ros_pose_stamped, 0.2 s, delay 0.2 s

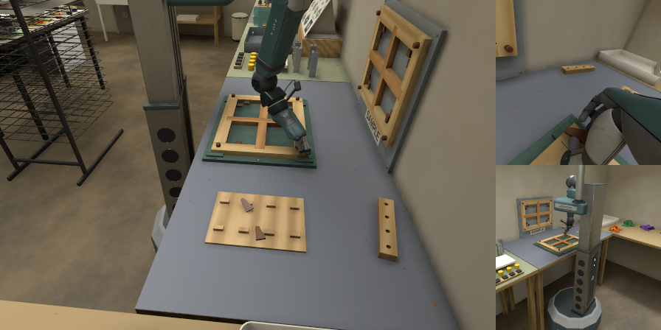R 345 -302 840, 42 7 -91, 17 -99 0, 18, tips 17 23 106, 17 70 108, 7 43 71. Base. Camera 113 -1041 1366, 6 79 -62, 100 -7 1
pose: {position: {x: 0.3448, y: -0.3017, z: 0.8400}, orientation: {x: -0.973, y: -0.081, z: -0.215, w: 0.018}}
gripper: {position: 0.0181}
thumb: {thumb_x: 0.0167, thumb_y: 0.0234, thumb_z: 0.1064}
index: {index_x: 0.0168, index_y: 0.0700, index_z: 0.1081}
middle: {middle_x: 0.0066, middle_y: 0.0432, middle_z: 0.0715}
base: {forward: 0.0000, left: 0.0000, turn_left: 0.000}

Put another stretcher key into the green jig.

pose: {position: {x: 0.3441, y: -0.2996, z: 0.8514}, orientation: {x: -0.973, y: -0.082, z: -0.216, w: 0.018}}
thumb: {thumb_x: 0.0169, thumb_y: 0.0237, thumb_z: 0.1063}
index: {index_x: 0.0166, index_y: 0.0702, index_z: 0.1080}
middle: {middle_x: 0.0066, middle_y: 0.0432, middle_z: 0.0745}
